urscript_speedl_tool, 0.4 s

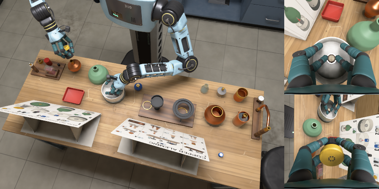R -428 954 636, 32 82 -48, -17 -44 -88, 17, tips 19 -16 130, 19 17 130, -19 17 130, -19 -16 130. L -240 1134 517, -67 74 -5, -8 0 100, 42, tips 19 29 131, 19 -29 131, -19 -17 130, -19 17 130. Base. Camera 1214, -5 92 39, 100 5 0

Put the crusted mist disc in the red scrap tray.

speedl(in_tool([0.000, 0.000, 0.000, 0.00, 0.00, 0.00]), a=5) # right
rq_move(251) # right
set_thumb([0.000, 0.000, 0.000]) # right
set_index([0.000, 0.000, 0.000]) # right
set_middle([0.000, 0.000, 0.000]) # right
set_ring([0.000, 0.000, 0.000]) # right
speedl(in_tool([0.005, 0.000, -0.008, 0.00, 0.00, 0.00]), a=5) # left
rq_move(158) # left
set_thumb([0.000, 0.000, 0.000]) # left
set_index([0.000, 0.000, 0.000]) # left
set_middle([0.000, 0.005, -0.002]) # left
set_ring([0.000, -0.005, -0.002]) # left
set_base([0.000, 0.000, 0.000])
